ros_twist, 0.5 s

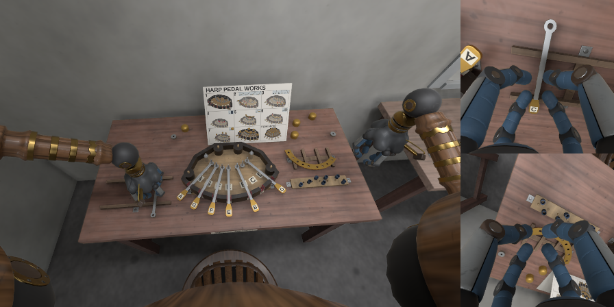R 493 -573 223, 0 0 -100, 31 95 0, 28, tips 0 -24 179, 24 0 179, 0 24 179, -24 0 179. L 470 295 91, 1 0 -100, -81 59 0, 32, tips 0 26 179, 25 -1 178, 0 -26 179, -25 0 179. Base. Head -4 58. Camera 103 -6 935, 53 -4 -85, -8 -100 0

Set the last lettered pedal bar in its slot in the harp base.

right_twist: {linear: {x: 0.001, y: 0.000, z: 0.000}, angular: {x: 0.00, y: 0.00, z: 0.00}}
right_gripper: {position: 0.029}
right_thumb: {thumb_x: 0.000, thumb_y: 0.000, thumb_z: 0.000}
right_index: {index_x: 0.000, index_y: 0.000, index_z: 0.000}
right_middle: {middle_x: 0.000, middle_y: 0.000, middle_z: 0.000}
right_ring: {ring_x: 0.000, ring_y: 0.000, ring_z: 0.000}
left_twist: {linear: {x: -0.003, y: 0.017, z: -0.058}, angular: {x: 0.01, y: 0.00, z: -0.25}}
left_gripper: {position: 0.032}
left_thumb: {thumb_x: 0.000, thumb_y: 0.000, thumb_z: 0.000}
left_index: {index_x: 0.000, index_y: 0.000, index_z: 0.000}
left_middle: {middle_x: 0.000, middle_y: 0.000, middle_z: 0.000}
left_ring: {ring_x: 0.000, ring_y: 0.000, ring_z: 0.000}
cmd_vel: {linear: {x: 0.000, y: 0.000}, angular: {z: 0.000}}
head: {pan: 0.00, tilt: 0.00}
